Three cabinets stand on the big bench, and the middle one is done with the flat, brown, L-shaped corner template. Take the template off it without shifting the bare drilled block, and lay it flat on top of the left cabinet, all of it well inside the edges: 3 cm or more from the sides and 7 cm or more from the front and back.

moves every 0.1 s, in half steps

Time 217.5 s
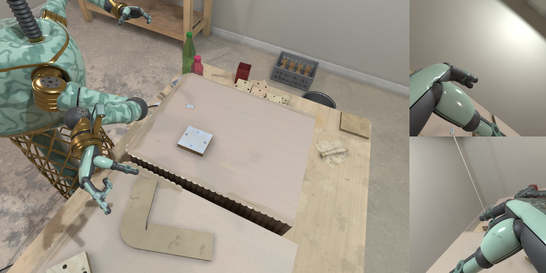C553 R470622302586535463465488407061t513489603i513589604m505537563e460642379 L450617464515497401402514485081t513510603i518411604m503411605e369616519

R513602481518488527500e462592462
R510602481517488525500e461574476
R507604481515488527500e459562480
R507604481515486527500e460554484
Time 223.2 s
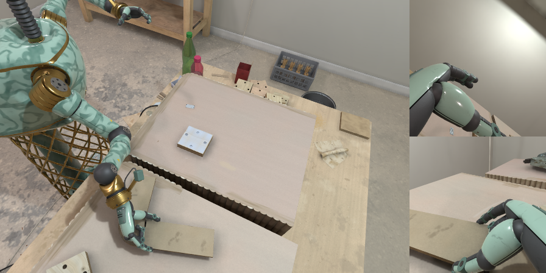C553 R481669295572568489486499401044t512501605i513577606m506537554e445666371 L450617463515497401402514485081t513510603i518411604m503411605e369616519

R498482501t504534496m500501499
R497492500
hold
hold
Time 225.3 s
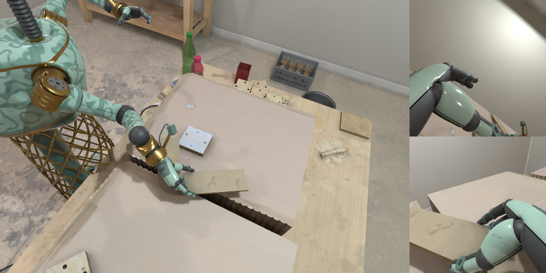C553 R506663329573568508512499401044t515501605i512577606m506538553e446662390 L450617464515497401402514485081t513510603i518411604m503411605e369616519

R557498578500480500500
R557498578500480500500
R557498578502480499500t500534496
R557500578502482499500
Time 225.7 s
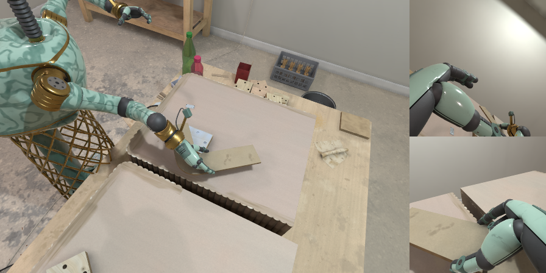C553 R520663349570568519527499404044t515501605i512577606m506538553e446659397 L450617464515497401402514485081t513510603i518411604m503411605e369616519

R557500578502482499500
R557498578502480499500
R555498576502480499500
R555498576500480500500
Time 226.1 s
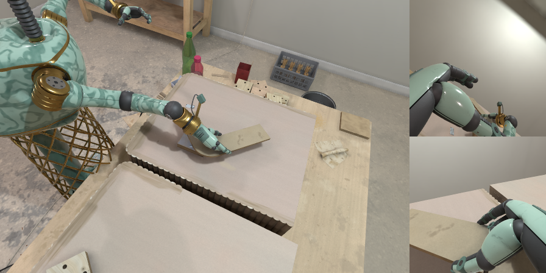C553 R533663368567568529541499409044t514501605i512577606m506538553e447655400 L450617464515497401402514485081t513510603i518411604m503411605e369616519

R555498576500480500500
R558498577502480499500
R557500575502482499500
R554502572502484499500e529454485
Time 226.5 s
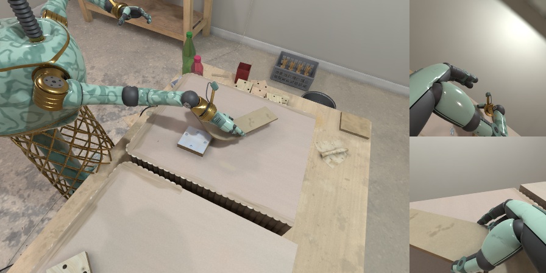C553 R544664383563568537552499414044t514501605i512577606m506538553e452649400 L450617464515497401402514485081t513510603i518411604m503411605e369616519

R545514559502488499500e528454484
R532526543e524464476
R515534524e517482474
R501540507e512498477
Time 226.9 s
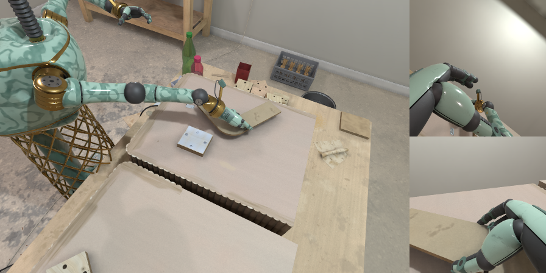C553 R553670395561568540556499417044t514501605i512577606m506538553e456642397 L450617464515497401402514485081t513510603i518411604m503411605e369616519

R496538498e507502478
R493530495
R493522495
R490516495
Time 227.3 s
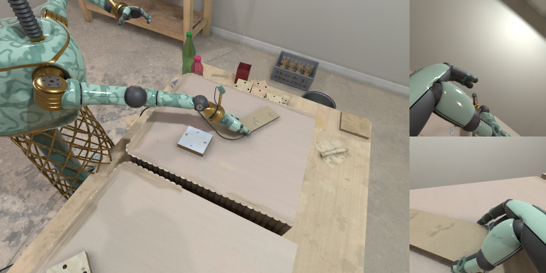C553 R553677395561568541556499417044t514501605i512577606m506538553e457643393 L450617464515497401402514485081t513510603i518411604m503411605e369616519

R490506495
R492502497
hold
hold
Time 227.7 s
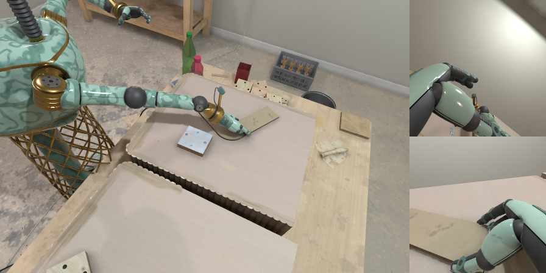C553 R553677395561568541556499417044t514501605i512577606m506538553e457643392 L450617464515497401402514485081t513510603i518411604m503411605e369616519

R492500497t500526499i502474498
R492498497t500509501i501491501
R495496497t500499500i500501500
R495492497t500498500i500502500
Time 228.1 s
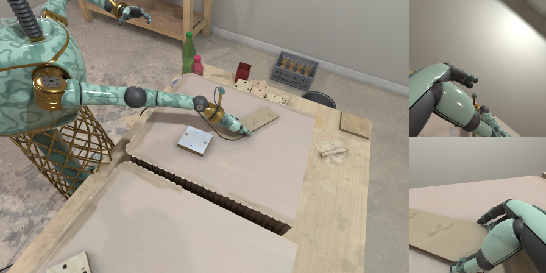C553 R553677395561568541556499417047t514498605i513578606m506538553e457643393 L450617464515497401402514485081t513510603i518411604m503411605e369616519

R490486495t500498500i499503500
R489478494t501497500i500504500
R485460492t499492499i500509499m500499504
R480442489m500498506
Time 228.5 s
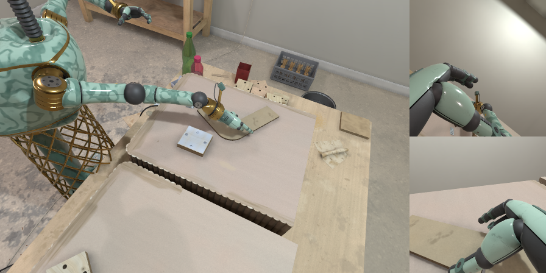C553 R552672394561568541556499417053t514495604i512584605m506538554e456642397 L450617464515497401402514485081t513510603i518411604m503411605e369616519

R469428482m500499506
R461424476m500500505
R458436473m500501504
R465452475i500502499
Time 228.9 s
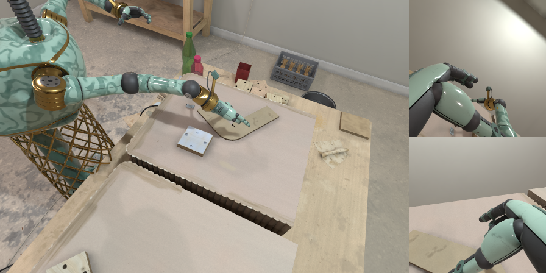C553 R544655390561568541556499417059t513490603i512587605m506537561e452639405 L450617464514497401402514485081t513510603i518411604m503411605e369616519

R480474483
R492492491
hold
hold
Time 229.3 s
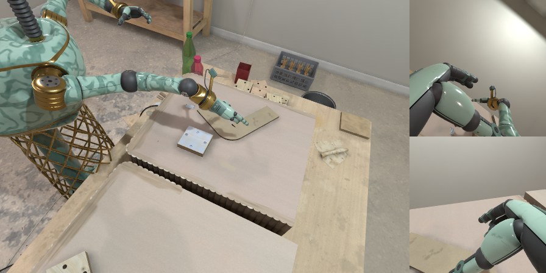C553 R543653388561568541556499417059t513490603i512585605m505537562e451638407 L450617464515497401402514485081t513510603i518411604m503411605e369616519

hold
hold
R496500495
R496500493
hold
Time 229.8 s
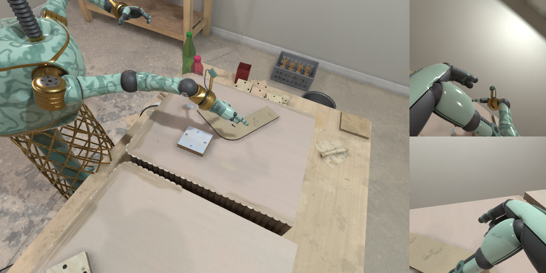C553 R543653388561568541556499417059t513490603i512585605m505537562e451638407 L450617464515497401402514485081t513510603i518411604m503411605e369616519

hold
hold
hold
hold
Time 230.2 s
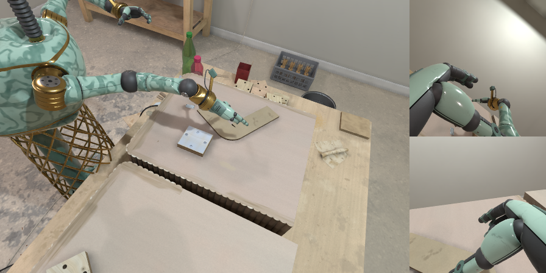C553 R543653388561568541556499417059t513490603i512585605m505537562e451638407 L450617464515497401402514485081t513510603i518411604m503411605e369616519

hold
hold
hold
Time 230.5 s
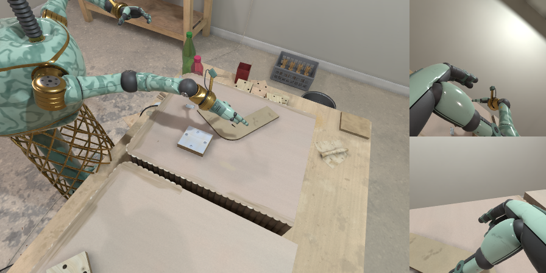C553 R543653388561568541556499417059t513490603i512585605m505537562e451638407 L450617464515497401402514485081t513510603i518411604m503411605e369616519

hold
hold
hold
hold
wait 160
done
